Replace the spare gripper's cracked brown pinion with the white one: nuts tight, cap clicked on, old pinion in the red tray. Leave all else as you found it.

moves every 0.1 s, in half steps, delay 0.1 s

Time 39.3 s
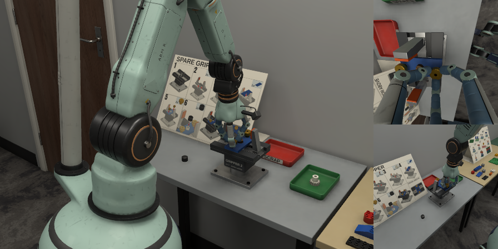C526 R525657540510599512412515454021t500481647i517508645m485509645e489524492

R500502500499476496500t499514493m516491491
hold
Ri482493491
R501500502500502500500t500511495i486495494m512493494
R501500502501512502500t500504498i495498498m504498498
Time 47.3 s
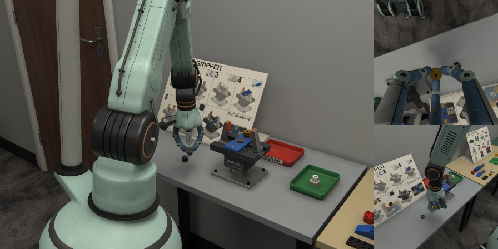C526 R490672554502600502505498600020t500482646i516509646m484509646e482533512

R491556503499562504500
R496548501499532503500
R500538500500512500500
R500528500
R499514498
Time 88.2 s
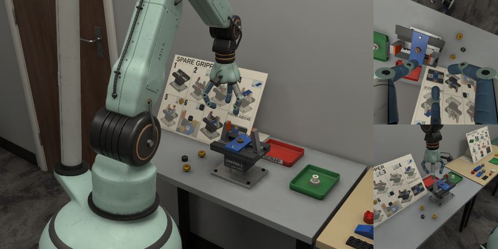C526 R521637559500600501440499580058t500454646i528516635m472516635e486525496

R543508460497536499500t500513488i492496499m508496499
R537512466500528500500t500511492i495497500m505497500
R527518474500520500500t500509496
R516522484500510500500t500506499
R508522491t500505500
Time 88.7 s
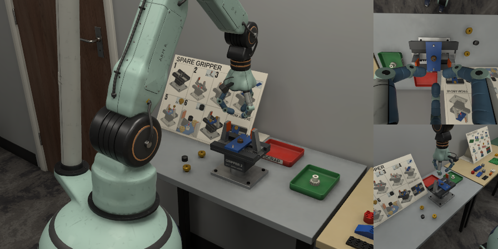C526 R531640550500600500464499593032t500473633i519511633m481511633e489525493

R503522497t500505500
R500522500
R500522500
R500522500
R500522500
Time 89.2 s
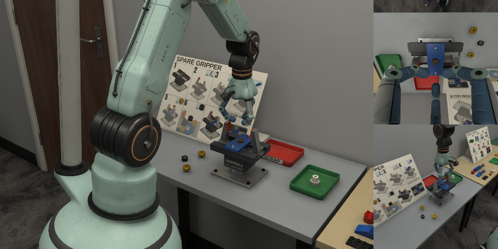C526 R531646549500600500464499593028t500478633i519511633m481511633e492527495

R500520500
R500518500
R500518500
R500514500
hold
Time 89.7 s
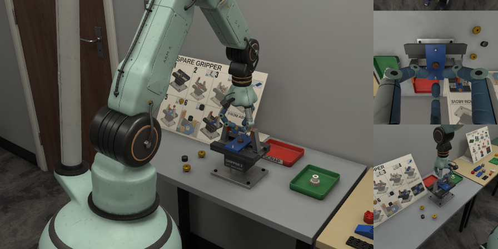C526 R531651549499600500464500593028t500478633i519511633m481511633e494529498

hold
hold
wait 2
R501516502
R501532502
R500540500
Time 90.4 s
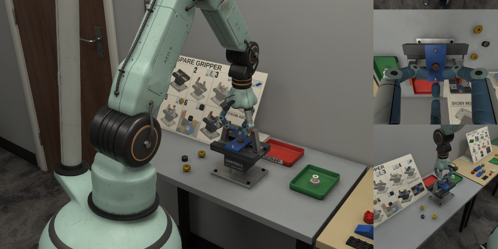C526 R531654549500600500464499593028t500478633i519511633m481511633e495529499

R500538500
R500534500
R500530500
R500518500
hold
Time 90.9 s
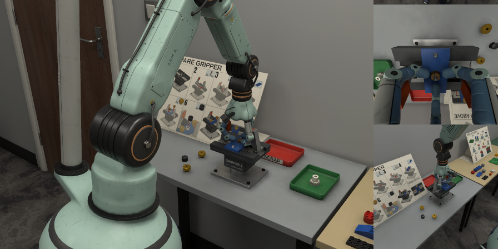C526 R532663549500600501464499593027t500478633i519511633m482511632e498534503

hold
R499504498498500501500t500504500i495497500m503498501
hold
Rt500504500m503498501
Rt500504500i495497500m504497501
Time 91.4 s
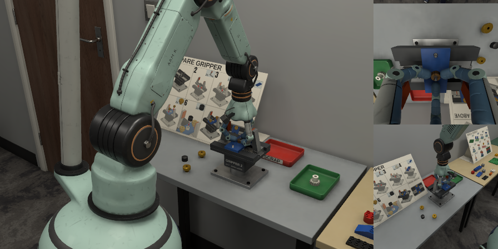C526 R532663549500600501464499593021t500482633i515509633m484510633e498534503

Rt500504500i495497500m504497500
Rt500500499i499500500m505497500
R497506499t500499499i500500499m505497499
Rm505497499
Rt500503499i496497498m502499499
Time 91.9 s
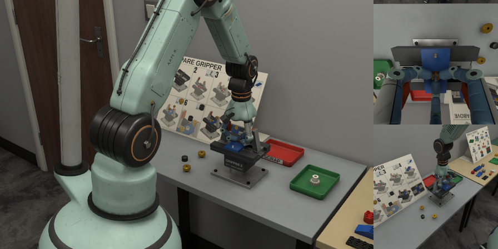C526 R532663549500600501464499593015t500483633i514508633m488507633e498534503

Rt500508496i490494494m507496495
Rt500512493i484491489m512493490
Rt500512492i484490487m514492488
R500494500m513492489
R500478500
R500464500t500510494i487491490m512493491
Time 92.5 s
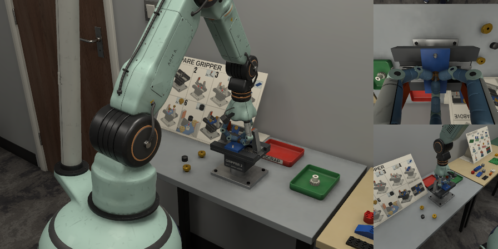C526 R531663549500600500464500593012t500484632i512508632m489506632e498534503

R499460498t500508495i489492492m509495493
R500458500
R500458500t500509494i488491490m511494492
R502452495t500510493i486490489m512493491
R507444485t500512492i485490487m514493489
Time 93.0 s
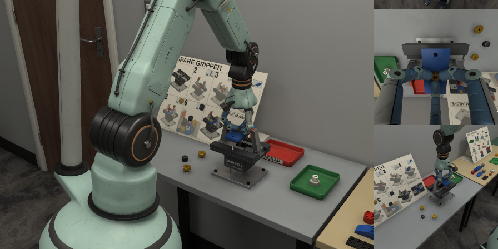C526 R532653549500600500464500593012t500484632i512508633m489506632e494529498

R517438464
R530440439i485489487
R539458421
R544488411
R542524412
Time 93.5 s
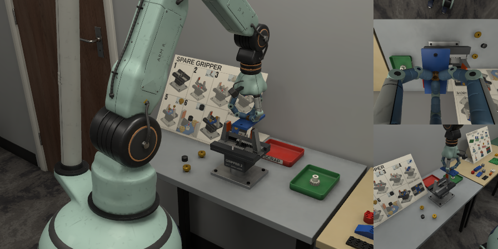C526 R538638537500600501464499593012t500485632i512508633m489506632e490522487

R537556424
R531580441
R523596456
R515604470
R510606480
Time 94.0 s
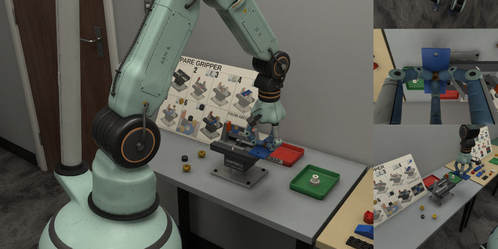C526 R547654518499600501464499593012t500485632i512508633m489506632e499526486

R507604485
R503598490499500498500
R501582496
R499560498
R500542500
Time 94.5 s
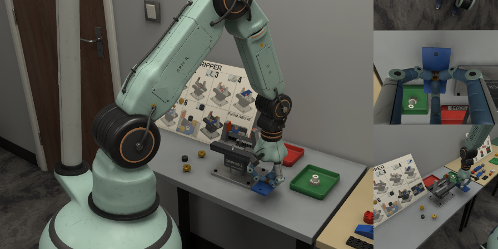C526 R548678515499600500464500593012t500485632i512508633m489506632e515540494

R500530500
R500520500
hold
hold
hold
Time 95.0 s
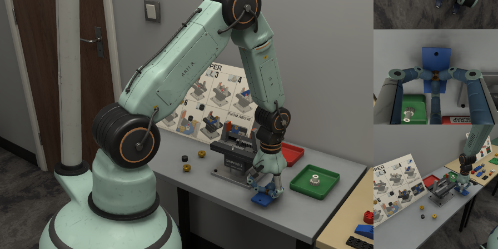C526 R549688514500600500464500593012t500485632i512508633m489506632e519545496

Rt500509494i489491491m511495492
R500500500t500503498i496497497m504498498
Rt500499500i501500500m499500500
Rt500497500i503502500m497502500
Rt500495500i504503500m495503500
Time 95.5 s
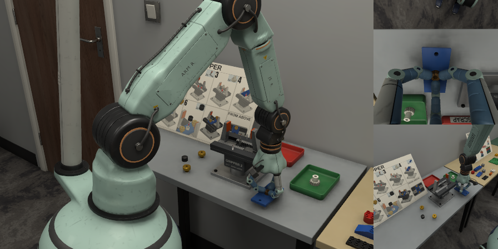C526 R549688514500600500464500593014t500483633i513508633m488507632e519545496

Rt500492500i508504499m491505500
Rt500495500i506503500m493504500
Ri504501500
hold
hold
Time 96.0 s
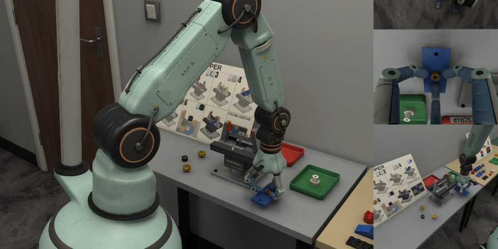C526 R549688514500600500464500593031t500476632i520512633m480512632e519545496

R500496500
R500480500
R500464500
R498460501
R498466501
R500480500
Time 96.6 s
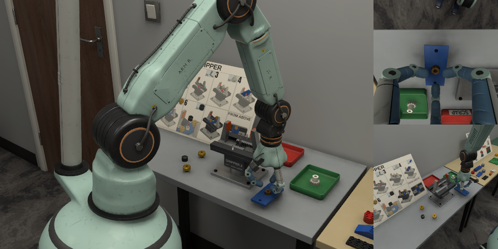C526 R548681515500600500464500593031t500476632i520511633m480512632e515541494

hold
hold
hold
Rt500498502i502501502m498501503
Rt500486511i512507511m488507511
Rt500465516i531518516m469518516
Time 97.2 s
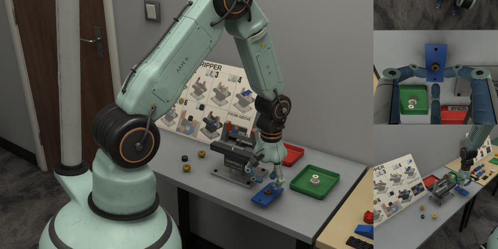C526 R548679515500600500464500593033t500475634i521512634m479512634e514539493

Rt500451512i544525512m457525512
Rt500461504i539523503m461522503
Rt500474498
Rm490506498
hold
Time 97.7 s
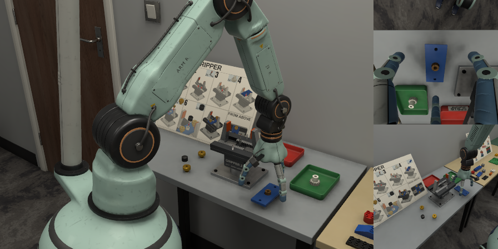C526 R548679515500600500464500593140t500423648i568539648m432539647e514539493

hold
R500490500t500512500i490494500m511494500
R500478500
R503466501t500511499i490494499
R507458502t500507499i491495499m508495499
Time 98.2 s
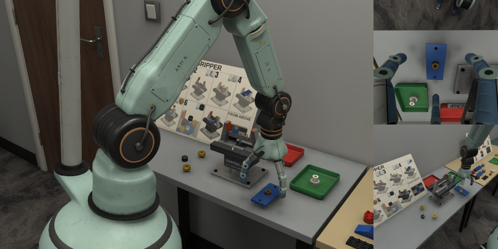C526 R549676515500600500464500593126t500429647i561535647m439535647e513538492

R514450504500502500500t500505500i490494500m509495500
R522446507t500505500i489494500m510494500
R532450512500502500500t500506500i489494500m510494500
R544458517500502500500t500507500i489494500m510494500
R556472521500502500500t500508500i489494500m510494500
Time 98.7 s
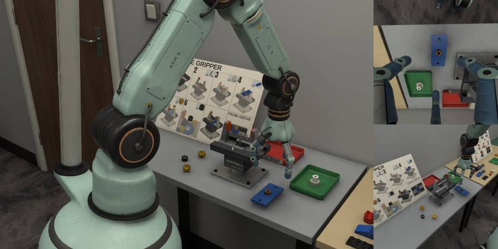C526 R555662517500600500465500594098t500438647i547527646m452528647e507532489

R561488524500502500500t500508500i489494500m510494500
R563502523500502500500t500508500i490494500m510494500
R561512524500502500500t500509500i490494500m510494500
R561520524500504500500t500509500i490494500m511494500
R558526522t500512500i490494500m511494500
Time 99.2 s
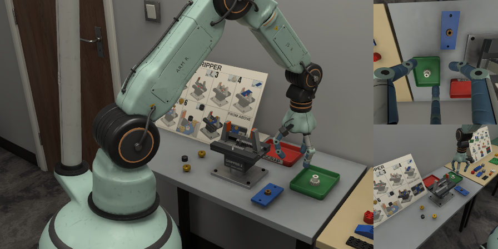C526 R571661523500600500467500595067t500451647i532519647m466519647e514538491

R556530521t500512500i490494500m511494500
R553534520499502498500t500512500i496497500m506496500
R548536517t500513500i496497500m505497500
R541538516501502497500t500513500m504498500
R529536511t500503499i494497498m506497498
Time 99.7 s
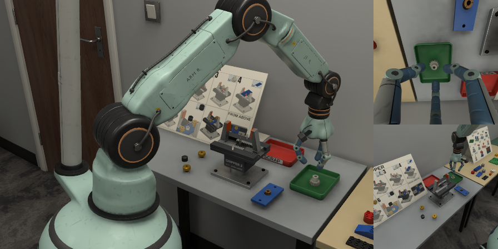C526 R585670529499600499469500595038t500470647i522512647m478513647e525552496

R517532507t500507497i487493495m513492495
R508524504t500504499i496498499m504498499
R503518501500500500500t500511497i492495496m509495496
R500510500t500500502i507504503m493504503
hold
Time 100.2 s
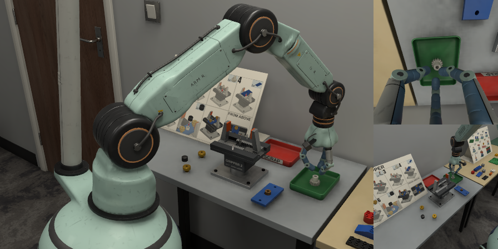C526 R589677530500600500470500595015t500481644i512507643m488507644e529560498

hold
R500500500
hold
hold
R498506501500510500500
R496514501500520500500
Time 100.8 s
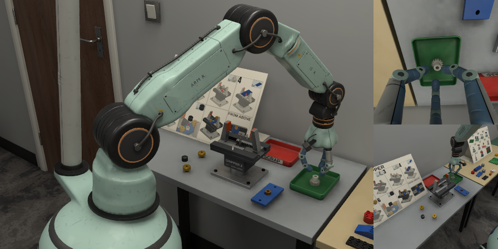C526 R589678530500600500470500595030t500477647i520511647m480511647e530560498

R497518503500524500500
R497518503500522500500
R498522501500514500500
R498526501
R500518500
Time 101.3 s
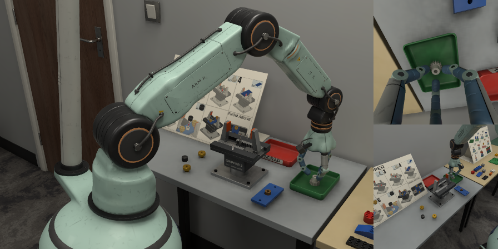C526 R588682531500600500487500599030t500477647i520511647m480511647e531562499

hold
hold
hold
Rt500506500i496498500m505497500
hold
Rt500506500i495498500m505497500
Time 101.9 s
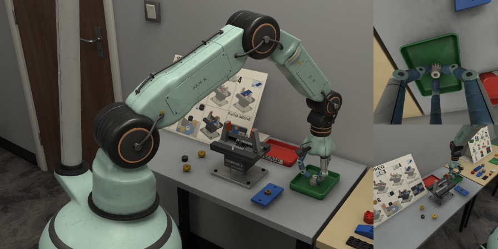C526 R588685531500600500487500599028t500478647i519511647m481511647e531564499

Rt500506500i495497500m505497500
Rt500506500i496497500m505497500
Rt500506500i495497500m505497500
Rt500504498i495497498m506497497
R500502500t500512493i485491491m516491490
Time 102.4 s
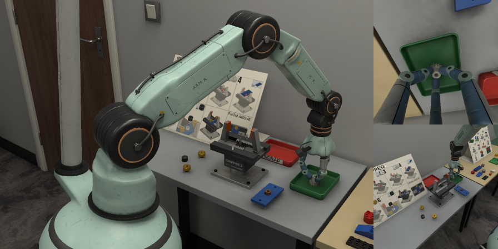C526 R588684530500600500487500599014t500486648i514508647m487508648e531564499

Rt500519488i476486483m525486482
Rt500521487i474485480m526485480
R500488500
R500468500
R496444501i475486482
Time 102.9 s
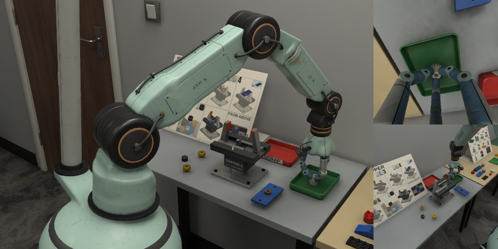C526 R588685530500600500487500599011t500488646i513507646m488507646e531563499

R488424502500498500500m525485481
R475414506500496500500
R460408514500492500500
R447414518501490502500
R436420522499490503500
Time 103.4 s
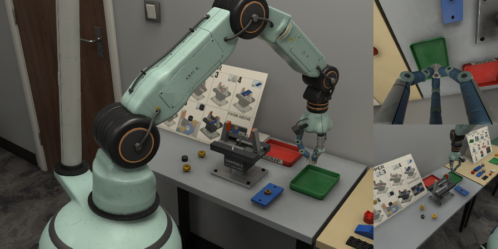C526 R583664532501600500484500599011t500488646i513507646m488507646e522549497

R426428525498490501500
R420436527501490502500
R417442528501488502500
R413450530499490503500
R407460532499490503500
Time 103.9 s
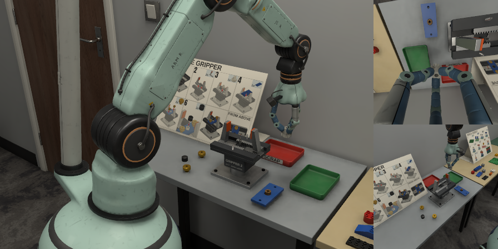C526 R563644539501600500474500597011t500488646i513507646m488507646e505533494

R403470533501490502500
R405486532501490502500
R407508532501490502500
R428530524
R460550514
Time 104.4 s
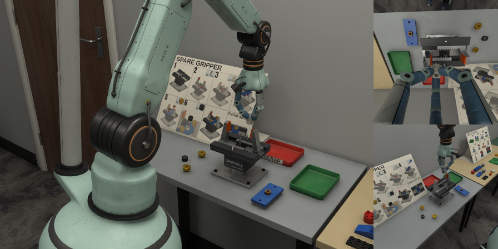C526 R537639547500600500465500594011t500488646i512507646m488507646e492525493

R485554505501498502500
R497546503
R500530500500500500500
R500512500
hold
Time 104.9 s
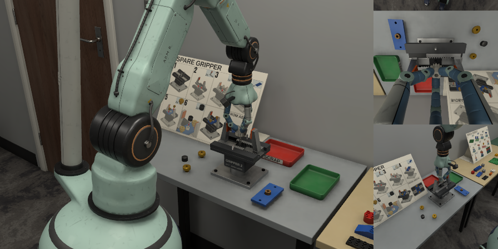C526 R532650549500600500464500593011t500488646i512507646m488507646e494528498

R500500500
hold
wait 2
R499504498500502500500
R501508497500506500500
R501512497
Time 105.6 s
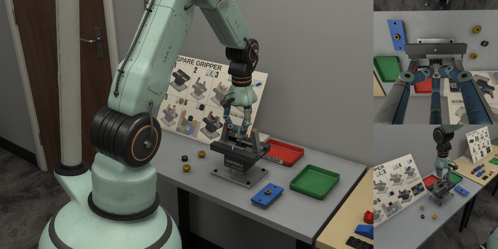C526 R531651549500600500465500594011t500488646i512507646m488507646e494529498

R500514500
R500514500
R500512500
R500508500
hold
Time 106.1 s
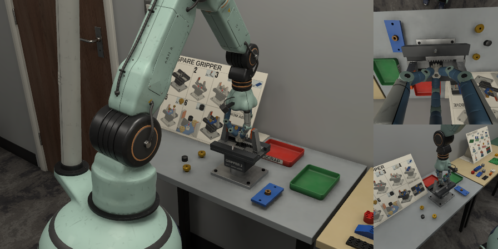C526 R532655549500600500467500594011t500488646i513507646m488507646e495530499

hold
hold
R500508500
R500518500
R500520500
R500516500
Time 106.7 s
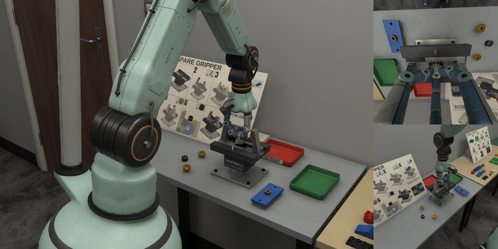C526 R532657549500600500467500594011t500488646i512507646m488507646e496531500

R500510500
hold
hold
hold
R500508500500498500500
R500516500
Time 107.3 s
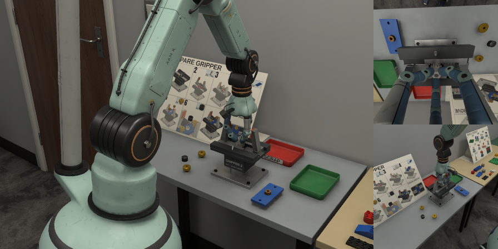C526 R532659549500600500467500594011t500488646i512507646m488507646e497532501

R500512500500498500500
R500504500
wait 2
Rt500510495i486492492m514492492
Rt500500501i499500500m501500500
Rt500498500i502501500m498501500
Rt500496500i503502500m497502500
Rt500492499i506503500m494503500
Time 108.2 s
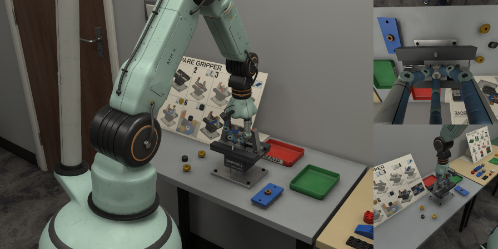C526 R532661549500600500465500594014t500486647i514508647m487508647e497533502

Rt500492500i506503500m494503500
Rt500495500i503502500m496502500
Ri501500500
R500488500
R500470500
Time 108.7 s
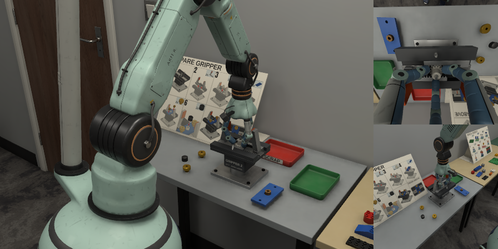C526 R532661549500600500465500594028t500478647i519511647m481511647e498533502

R500452500
R500440500
R504430488
R512428468
R524442445
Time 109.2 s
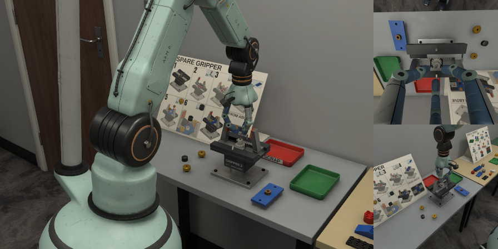C526 R532650548500600500465500594028t500478647i519511646m481511647e493527496

R535472423
R539506411498498501500
R539532415
R535552423
R530570433
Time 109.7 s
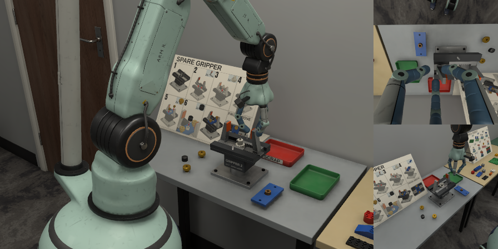C526 R540642530500600501465499594028t500478647i519511646m481511647e492523485

R524582445
R519590456
R512592468499498498500
R507586483
R503570490
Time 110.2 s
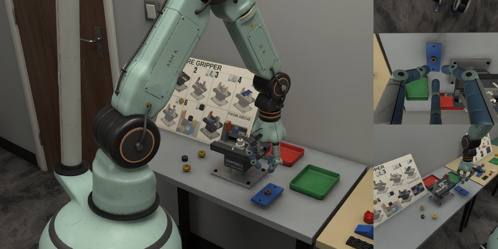C526 R546663514499600500464499593028t500478647i519511646m481511647e506531488

R503550497
R500528500
R500512500
hold
hold
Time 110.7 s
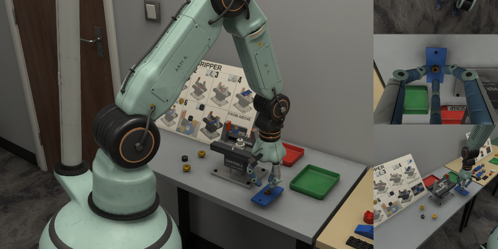C526 R547678513500600500464500593028t500478647i519511646m481511647e513538492

hold
Rt500488500i507504500m493504500
Rm487508503
Rt500488500i507505500m487508503
Rt500489500i508505500m487508502
Ri509505500m486508501
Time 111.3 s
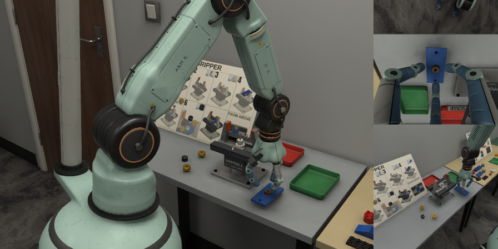C526 R547678513500600500464500593051t500465647i526515647m469518649e513538492

Ri509505500m486508501
Rm486508500
Rm486508499
Rm486508498
Rm487507498
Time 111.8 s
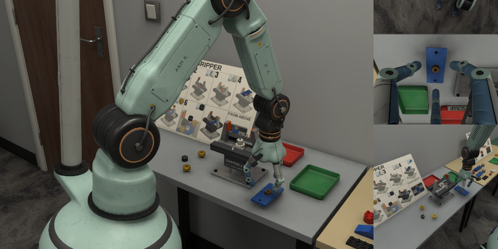C526 R547678513500600500464500593078t500459647i536520647m449530650e513538492

Rm490506498
Rm493504499
R498504501m494503499
R497518499500504500500m495503499
R497536499500508500500m495503499
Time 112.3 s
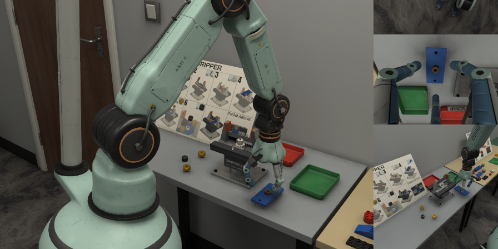C526 R547678513500600500464500593089t500459647i536521647m435537648e513538492

R499544498500506500500
R500542500
R500526500
hold
hold
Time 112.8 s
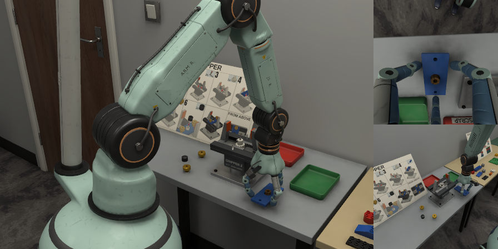C526 R547688513500600500467500595092t500459647i536521647m431540647e518544495

hold
Rt500505500i496498500m504498500
hold
Rt500505500i496498500m504498500
Rt500505500i496497500m503498500
Rt500501500i496497500m503498500
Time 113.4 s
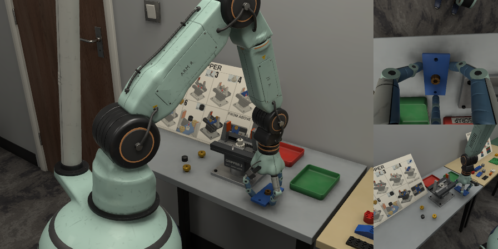C526 R547687512500600500467500595082t500464647i532519647m436537647e518544495

Ri500499500m503498500
Rt500499500m503498500
Ri501500500m503498500
Rm503498500
Rm503498500
Rm503498500
Rt500505499i494497499m504498501
Rt500509498i489494497m510495502
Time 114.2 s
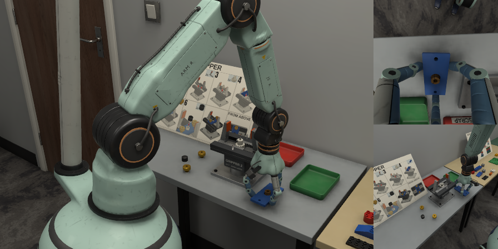C526 R547687512500600500467500595078t500463647i533519647m442533647e518544495

Rt500513497i484491495m515492502
Ri486491495m515492501
Rt500511497
Rm513492501
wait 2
R500484500
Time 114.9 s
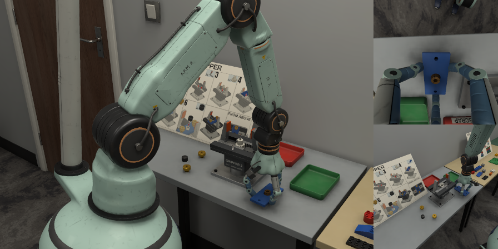C526 R547687512500600500467500595074t500465647i530518646m444532648e518544495

R500468500
R500450500
R498436501
R498420505
R497404510
